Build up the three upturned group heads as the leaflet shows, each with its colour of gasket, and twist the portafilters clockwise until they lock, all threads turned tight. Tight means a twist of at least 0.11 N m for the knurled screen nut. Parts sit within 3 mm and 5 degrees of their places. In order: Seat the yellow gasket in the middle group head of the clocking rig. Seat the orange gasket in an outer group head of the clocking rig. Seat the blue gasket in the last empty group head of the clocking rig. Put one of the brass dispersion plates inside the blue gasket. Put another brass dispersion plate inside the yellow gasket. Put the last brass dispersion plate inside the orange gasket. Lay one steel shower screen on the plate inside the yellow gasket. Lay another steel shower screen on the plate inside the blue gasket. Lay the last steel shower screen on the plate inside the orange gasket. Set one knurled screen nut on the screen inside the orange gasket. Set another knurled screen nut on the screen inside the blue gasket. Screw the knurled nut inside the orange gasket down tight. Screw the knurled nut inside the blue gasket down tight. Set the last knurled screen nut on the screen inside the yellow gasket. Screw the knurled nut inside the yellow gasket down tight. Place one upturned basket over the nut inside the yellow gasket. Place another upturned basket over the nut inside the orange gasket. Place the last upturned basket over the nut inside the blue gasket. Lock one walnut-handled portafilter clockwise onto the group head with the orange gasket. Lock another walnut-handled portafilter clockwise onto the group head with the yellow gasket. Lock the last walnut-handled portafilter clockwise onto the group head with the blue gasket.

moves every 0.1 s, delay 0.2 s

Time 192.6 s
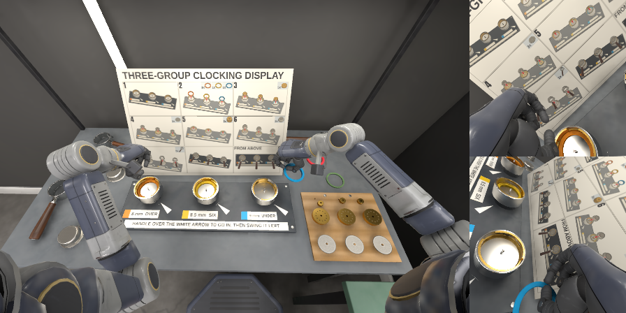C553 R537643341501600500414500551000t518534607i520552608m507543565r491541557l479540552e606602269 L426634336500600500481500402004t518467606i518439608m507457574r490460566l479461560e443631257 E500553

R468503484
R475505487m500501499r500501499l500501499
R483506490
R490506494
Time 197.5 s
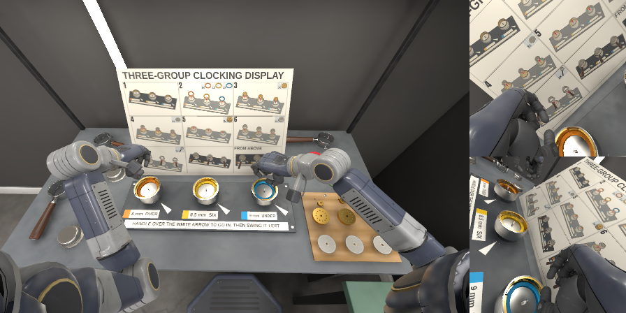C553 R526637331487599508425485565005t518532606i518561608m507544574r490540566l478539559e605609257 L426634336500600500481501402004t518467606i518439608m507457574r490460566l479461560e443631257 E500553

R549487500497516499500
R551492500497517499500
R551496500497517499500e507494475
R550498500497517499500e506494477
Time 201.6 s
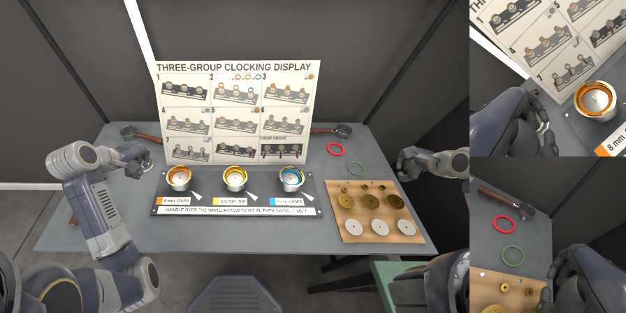C553 R629634333500600499535501593005t518532606i518561608m507544574r490540566l478539559e613599232 L426634336500600500481501402004t518467606i518439608m507457574r490460566l479461560e442631258 E500553

B479546498
B482537499
B487527499
B492517499
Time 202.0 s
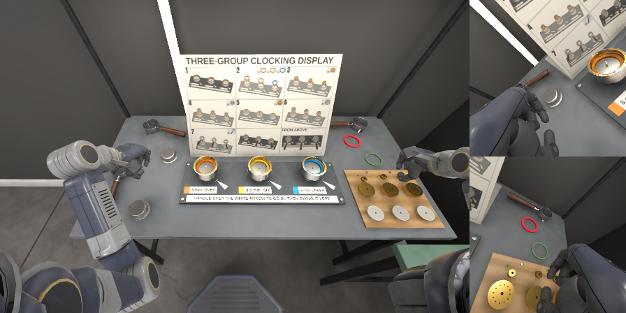C553 R630633333500600500536500593005t518532606i518561608m507544574r490540566l478539559e615599233 L426634337501600501481501402004t518467606i518439608m507457574r490460566l479461560e444631258 E500553

hold
hold
hold
hold
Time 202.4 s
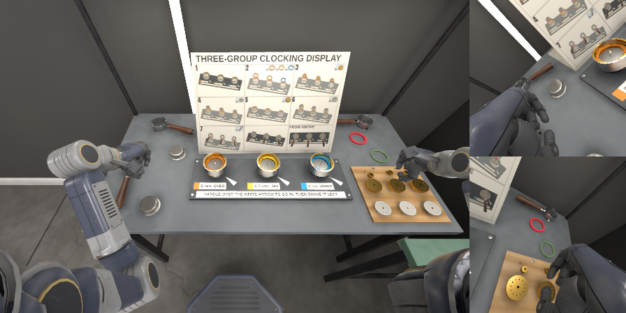C553 R630634333500600500536500593005t518532606i518561608m507544574r490540566l478539559e614599233 L426634337500600501481501402004t518467606i518439608m507457574r490460566l479461560e443631258 E500553

hold
hold
hold
hold
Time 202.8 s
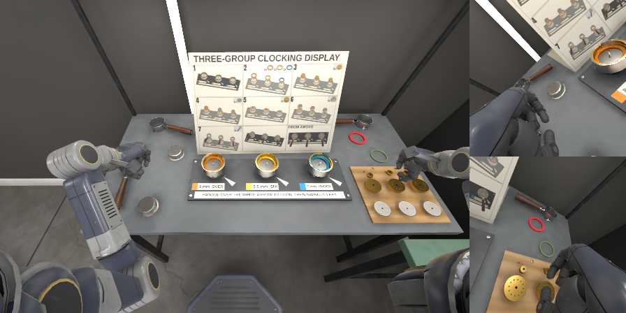C553 R629634333500600500535500594005t518532606i518561608m507544574r490540566l478539559e613599232 L426634337500600501481501402004t518467606i518439608m507457574r490460566l479461560e442631258 E500553

hold
hold
Rt500500501i500500501
Rt500496506i498506508
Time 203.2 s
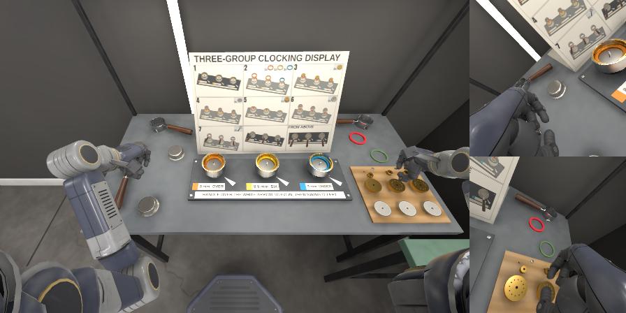C553 R629634333500600499536501593005t518532606i518561608m507544574r490540566l478539559e613599232 L426634337500600500481500402004t518467606i518439608m507457574r490460566l479461560e442631258 E500553

Rt500483516i497521517
Rt499467517i497536515
Rt499465511i499533508
Rt499473502i500523499
Rt498486499
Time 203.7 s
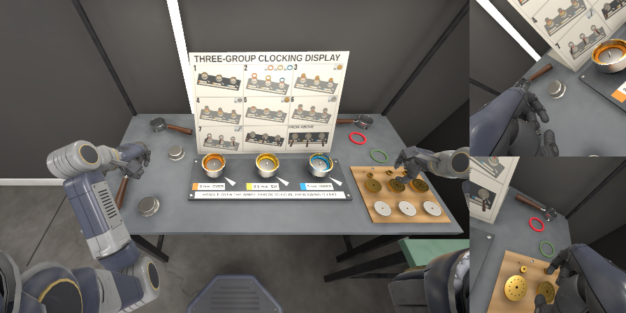C553 R629634333500600500536501593043t517509624i515590626m507544574r490540566l478539559e613599232 L426634337500600500481501402004t518467606i518439608m507457574r490460566l479461560e442631258 E500553

Rt498493499
hold
hold
hold
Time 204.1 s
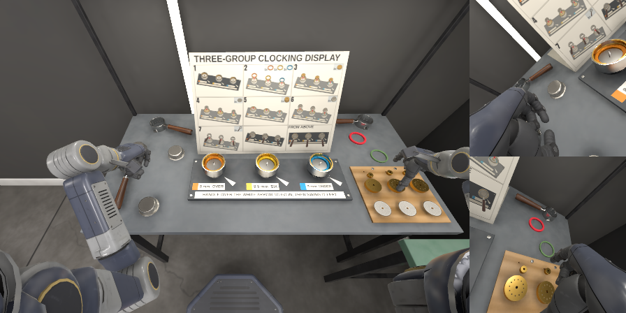C553 R629634333500600500536501593071t515488623i515605623m507544574r490540566l478539559e613599232 L426634337500600500481501402004t518467606i518439608m507457574r490460566l479461560e442631258 E500553

R506501499500502500500t500508501i500490502
R514503500500504500500t500516501i500482502
R523506502500505500500t500515501
R532509502500507500500t500502500i500498500
R541512502500510499500t500507500i500494500m500500499r500500498l500501499e504496510
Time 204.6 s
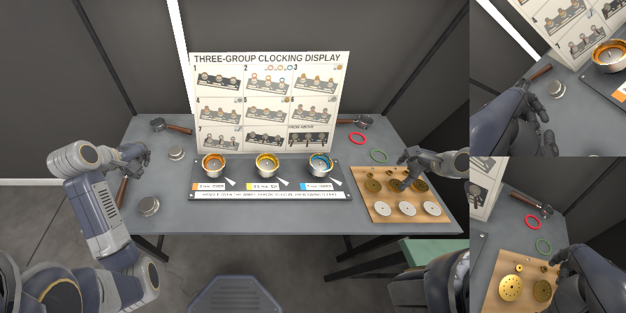C553 R636635334499600499540501592050t515502624i515590625m507544574r490540566l478539559e613599234 L426634337500600501481501402004t518467606i518439608m507457574r490460566l479461560e442631258 E500553

R546513503501511499500t500504500i500497500m499500500r499500500l500501500e505494513
R545513503501511499500t500510500i500492500m500499499r500500499l501501499e504494515
R541514503501511499500t500501500i500501500m500500501r500500501l501500501e504495517
R534514502500509499500m500500501
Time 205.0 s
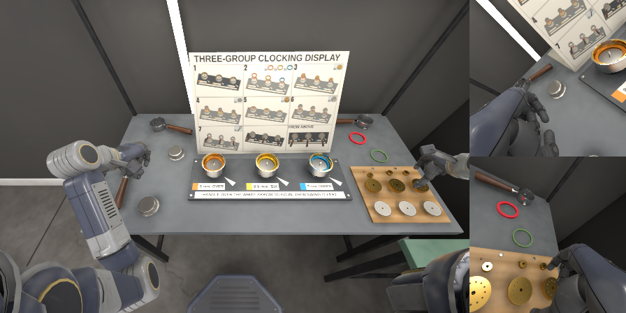C553 R655642335499600500554501584043t515507624i515585625m506544573r490540565l478539559e615597239 L426634337500600501481501402004t518467606i518439608m507457574r490460566l479461560e442631258 E500553

R526512501500507499500
R517510501501505499500
R509509499501504499500
hold
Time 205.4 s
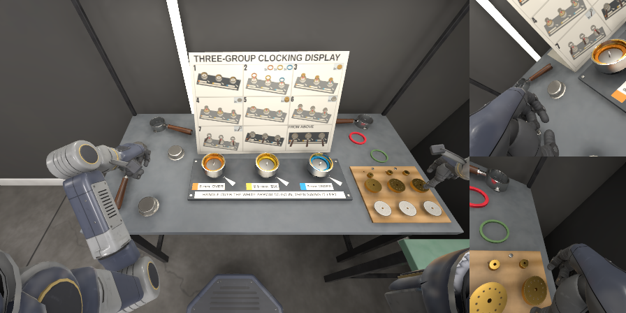C553 R667648336499600500563501578044t515507624i515587626m506544574r490540566l479539559e616596245 L426634336500600500481500402004t518467606i518439608m507457574r490460566l479461560e442631258 E500553

R500500499
hold
hold
R498505499
R498512499501500499500
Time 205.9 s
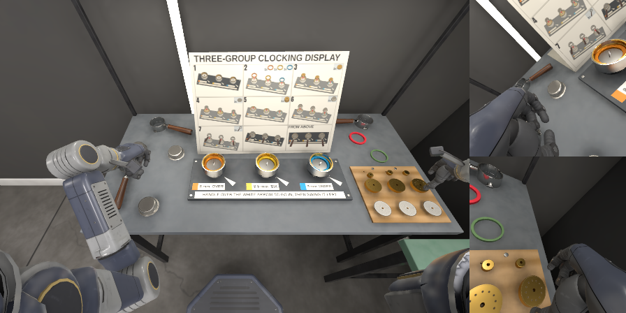C553 R668649336500600500564500576044t515507624i515587626m506544574r490540566l479539559e615596246 L426634336500600501481501402004t518467606i518439608m507457574r490460566l479461560e442631258 E500553

R498516499
R499515499
R499512499
R499508499
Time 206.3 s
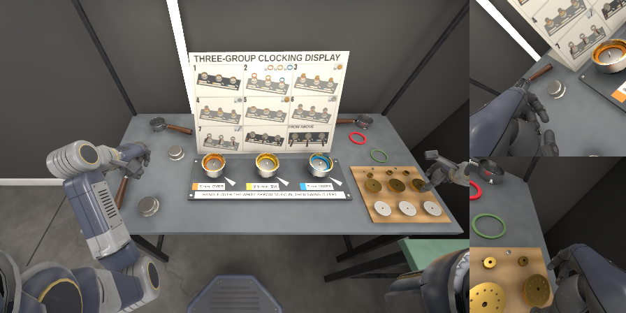C553 R668655336501600501565499576044t515507624i515587626m506544574r490540566l479539559e614599246 L426634336500600500481500402004t518467606i518439608m507457574r490460566l479461560e442631258 E500553

hold
hold
Rt500503500i500496500
R499499499t500504500
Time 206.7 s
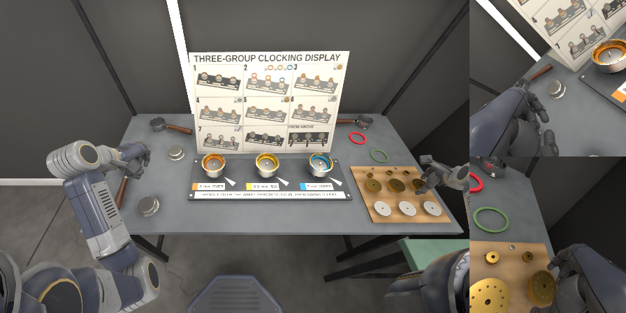C553 R668658336501600501564499576044t515507624i515587626m506544574r490540566l479539559e613600247 L426634336500600500481501402004t518467606i518439608m507457574r490460566l479461560e442631258 E500553

Rt500504500i500496500
Rt500504500i500496500
Rt500504500i500495500
Ri500495500
Rt500503500i500495500
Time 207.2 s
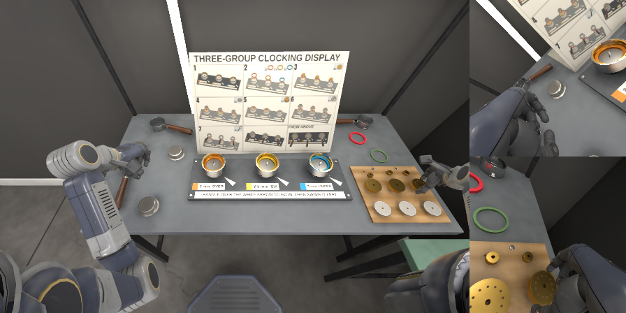C553 R668658336501600501564499576035t515512624i515581626m506544574r490540566l479539559e613600247 L426634336500600500481500402004t518467606i518439608m507457574r490460566l479461560e442631258 E500553

Rt500503500i500499500
Ri500496500
Rt501508499i501491499m500500498r500500498l500500498
Rt501513498i502485498m500500497r500500497
Rt501514498m500500497l501500497
Rt501515498i502484497m500500497r500500497
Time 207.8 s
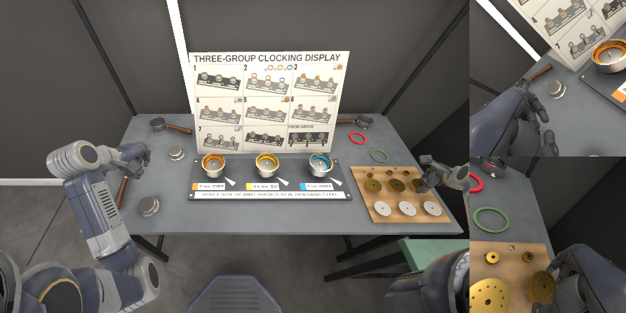C553 R668658336501600501564499576032t515514624i515578626m506544573r490540565l479539558e613600247 L426634336500600500481500402004t518467606i518439608m507457574r490460566l479461560e442631258 E500553

Rt501515498i501484497m500500497r500500497l501500498
Rm500500497l500500498
Rm500500497r500500497l500500498
hold
Rm500500497r500500497l500501498
R499496499
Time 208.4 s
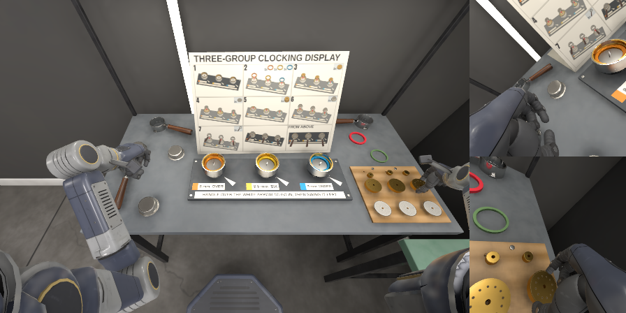C553 R668658336501600501564499576031t515515624i515577625m506544567r491540560l479539554e613600247 L426634336500600500481500402004t518467606i518439608m507457574r490460566l479461560e442631258 E500553

R499494499m500500497r500501498l500501498
R499488499
R498482499
R494473500m500501499r499501499l500501499e506490496
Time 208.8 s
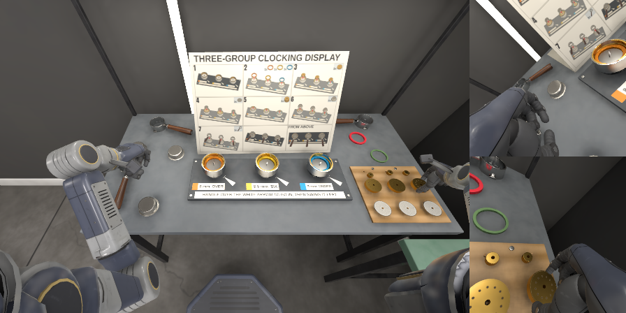C553 R668656336501600501564499576031t515514624i515577625m506544564r491541558l479540552e613599246 L426634336500600500481500402004t518467606i518439608m507457574r490460566l479461560e442631258 E500553

R487466502e507489494
R473467505e504494494
R459476507t500509499i501492499r500501499e500501496
R452483509t500507499i501494499e497504499
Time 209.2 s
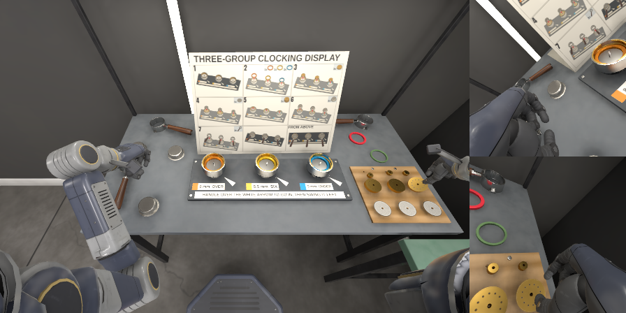C553 R661643338501600501564498576010t516528623i516562623m506545563r490542557l478541551e615596244 L426634336500600500481500402004t518467606i518439608m507457574r490460566l479461560e442631258 E500553

R459491508t499497502i499504503m500499511r500498510l501498508e497504502
R479497504t499498502i498505503r500498510e499502503
R495499500t499498502i498503502l500498507e500500502
Rt500503501i500497501m500500503e500500502
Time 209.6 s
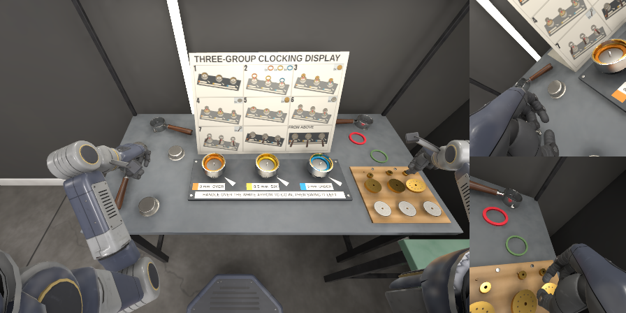C553 R646639341501600501565498576009t515530624i516563625m506543571r490540564l479539557e615598243 L426634336500600500481500402004t518467606i518439608m507457574r490460566l479461560e443631257 E500553

Rt500505500i501495500
Rt500505500i501495500
Rt500505500i501494500
Rt500504500i500495500
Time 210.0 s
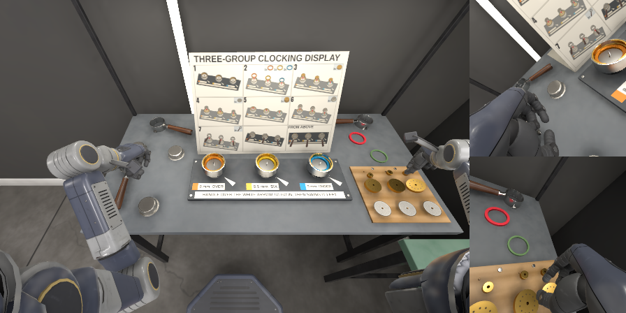C553 R646639341501600501565499576003t515534624i516559626m506543574r490540566l478539559e614598243 L426634336500600500481500402004t518467606i518439608m507457574r490460566l479461560e442631258 E500553

Rt500504500i500495500
Rt499496500i499502500
R503500498500498500500t500487500i499515500
R508502496500495500500t500478500i499523500
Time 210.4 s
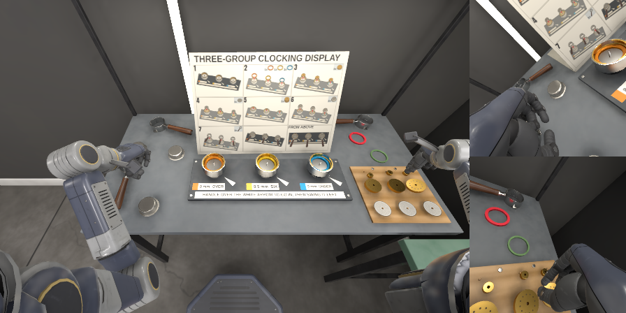C553 R646639341501600501564499576000t515537624i516554626m506543574r490540566l478539559e614598243 L426634336500600500481501402004t518467606i518439608m507457574r490460566l479461560e442631258 E500553

R515504494500492500500t500474500i499528500
R520506493500489500500t500480500i500521500
R523507493500487500500
R524508492500486500500i500504499
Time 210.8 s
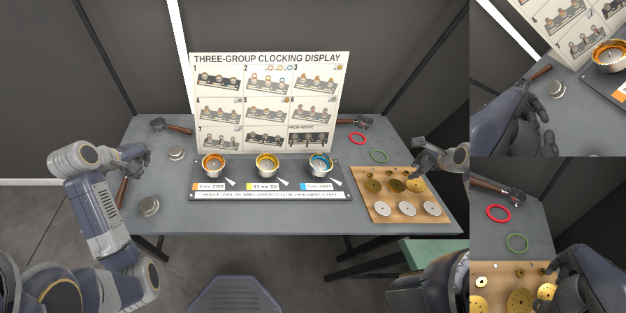C553 R653641339501600500555499584037t515511625i515583626m506543574r490540566l478539559e615597242 L426634336500600501481501402004t518467606i518439608m507457574r490460566l479461560e442631258 E500553

R521508493500488500500
R516507494500490500500
R509506496500492500500
R505505497500495500500
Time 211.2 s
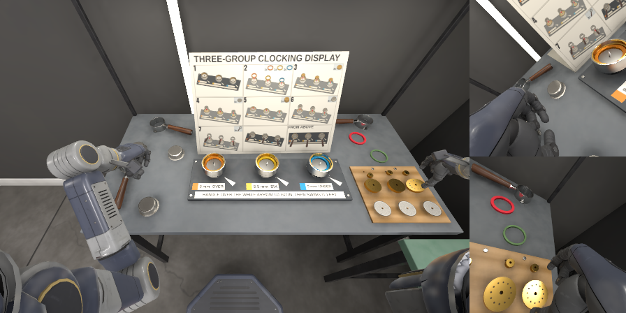C553 R662645336500600500539500592044t515506625i515587625m506543574r490540566l478539559e616595244 L426634337500600501481501402004t518467606i518439608m507457574r490460566l479461560e442631258 E500553

hold
R500500499
hold
hold
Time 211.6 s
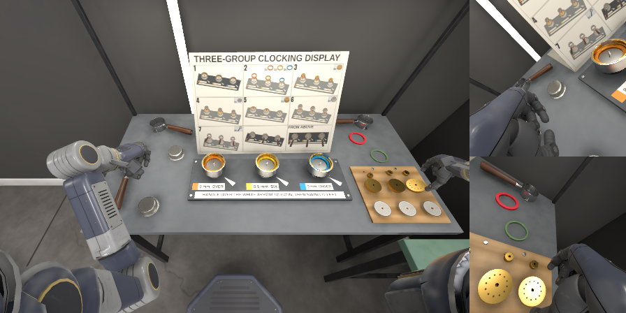C553 R664647336500600500534500594044t515506625i515587625m506543574r490540566l478539559e616595245 L426634336500600500481501402004t518467606i518439608m507457574r490460566l479461560e442631258 E500553

R498500499500499497500
R498502499500498495500e500500496
R498504499499498492500
R498505499499497489500
R496506500499496488500
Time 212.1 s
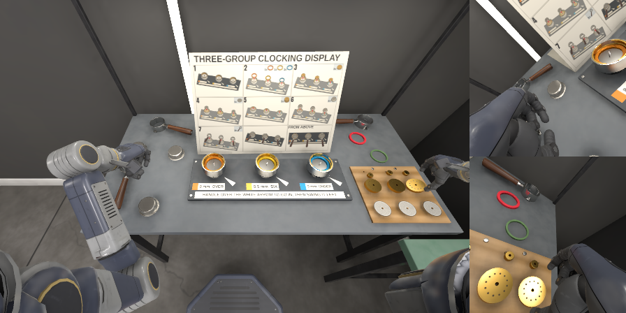C553 R664648336507600499532498595044t515506625i515587625m506543574r490540566l478539559e616596243 L426634337500600500481501402004t518467606i518439608m507457574r490460566l479461560e442631258 E500553

R497505500498497488500
R497505500498497488500
R497505500499497489500
R498505499499497491500
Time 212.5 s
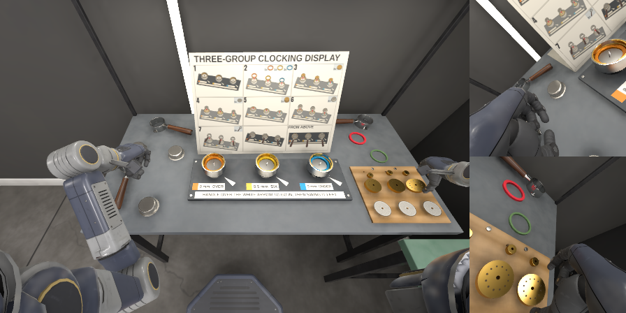C553 R663651336525597497527496596044t515506625i515587625m506543574r490540566l478539559e614598241 L426634337500600500481500402004t518467606i518439608m507457574r490460566l479461560e442631258 E500553

R498505499499498492500
R499508499499499495500
R499512499
R499512499
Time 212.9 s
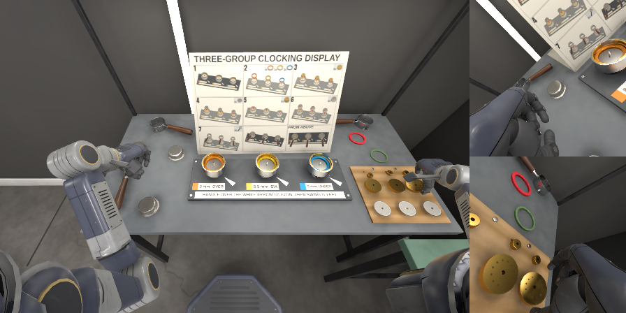C553 R664654336536593497523494597044t515506625i515587625m506543574r490540566l478539559e612601240 L426634337500600500481501402004t518467606i518439608m507457574r490460566l479461560e442631258 E500553

R499508499e500500501
R499503499
hold
hold
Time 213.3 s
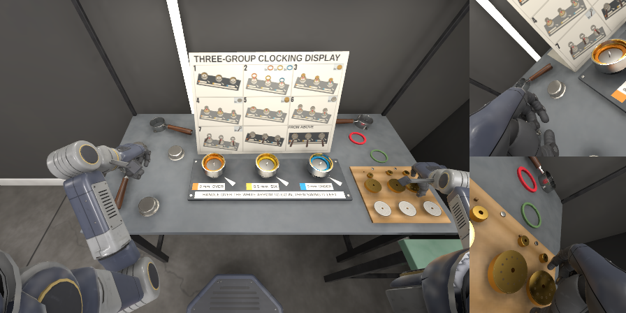C553 R663658336536593497523495597044t515506625i515587625m506543574r490540566l478539559e612601240 L426634336500600500481500402004t518467606i518439608m507457574r490460566l479461560e442631258 E500553

Rt500505500i500494500
hold
Ri500494500
Rt500503500i500495500
Rt500503500i500495500
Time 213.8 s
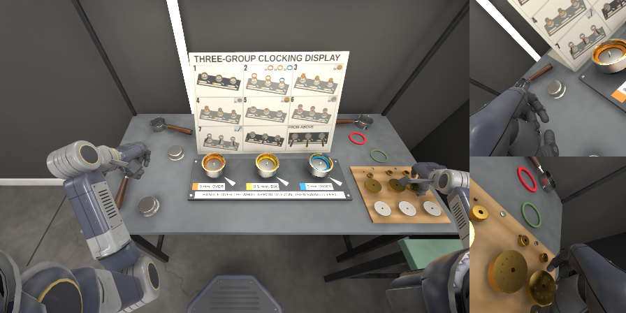C553 R664658336536593497523494597037t515511625i515582625m506543574r490540566l478539559e612601240 L426634337500600500481501402004t518467606i518439608m507457574r490460566l479461560e442631258 E500553

Rt500503500i500495500
Rt500503500i500495500
Rt500504500i500501500
Rt500499500i500501500
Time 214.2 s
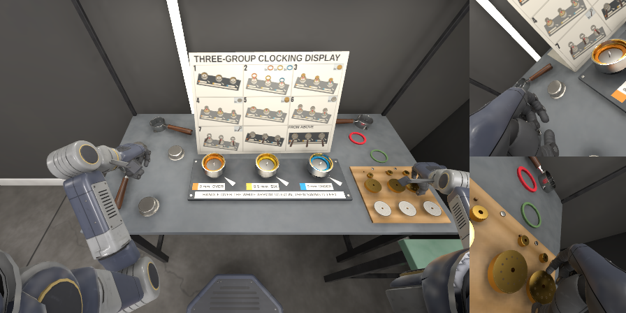C553 R664658336536593497523494597032t515513625i515577625m506543574r490540566l478539559e612601240 L426634337500600500481501402004t518467606i518439608m507457574r490460566l479461560e442631258 E500553

Rt500504499i500495499r500500499
Rt500510499i501488499m500500497r500500497l501501498
Rt501515498i502484498
Ri502486498m500500497r500500497l501501497
Rt501516498i502485498m500500497r500500497
